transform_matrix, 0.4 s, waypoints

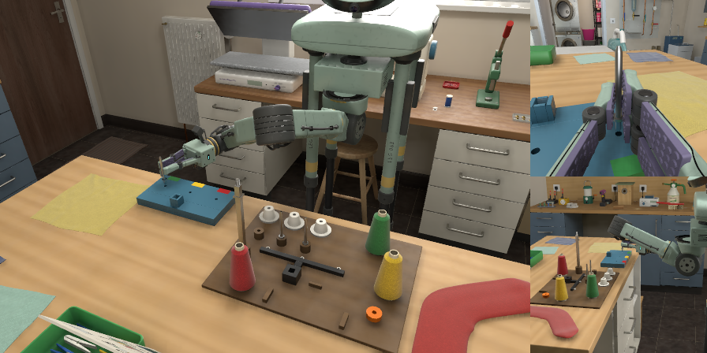R 589 -405 976, 95 -30 1, -30 -95 0, 6. Base. Camera 1388 294 1576, -76 -37 -53, -42 91 -3
matrix: -0.013 -0.298 0.954 0.589 -0.001 -0.954 -0.298 -0.405 1.000 -0.005 0.013 0.976; gripper: 0.006
base: 0.000 0.000 0.000

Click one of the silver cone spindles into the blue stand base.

matrix: -0.021 -0.298 0.954 0.589 0.003 -0.954 -0.298 -0.405 1.000 -0.003 0.021 0.958; gripper: 0.000
